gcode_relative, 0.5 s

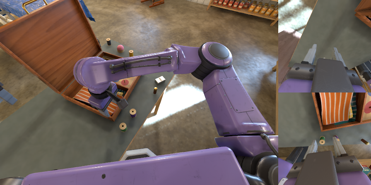R 335 85 151, 0 0 -100, 85 -53 0, 54. L 419 525 156, -15 -2 -99, -25 -97 5, 54. Base. Camera 119 -8 582, 53 -7 -84, -12 -99 0

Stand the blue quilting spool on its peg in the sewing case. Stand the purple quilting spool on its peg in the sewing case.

T1 G91 G1 X0.7 Y-10.3 Z-3.7
T2 G91 G1 X10.0 Y19.3 Z-4.7 A0.9 B2.3 C11.6 S54.3
